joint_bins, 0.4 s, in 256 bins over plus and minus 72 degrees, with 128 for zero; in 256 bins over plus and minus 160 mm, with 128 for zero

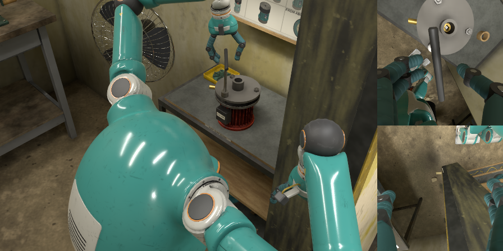R joints -46 97 115 134 -42 115 147, 182 -344 301, 0 0 -100, 0 100 0, 126, tips 0 -75 146, 12 74 147, -12 74 147. L joints 140 88 -89 111 -59 94 11, 416 245 318, 12 -8 -99, 72 -68 14, 48, tips 0 33 146, 12 -32 147, -12 -31 147. Torso joints 439. Base. Camera -272 -660 1024, 38 64 -66, 85 -53 -3

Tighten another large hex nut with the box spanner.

128 128 128 128 128 128 128 255 128 128 128 128 128 128 128 128 128 128 129 128 129 127 127 139 97 128 128 128 128 128 128 128 128 128 128 128 128 128
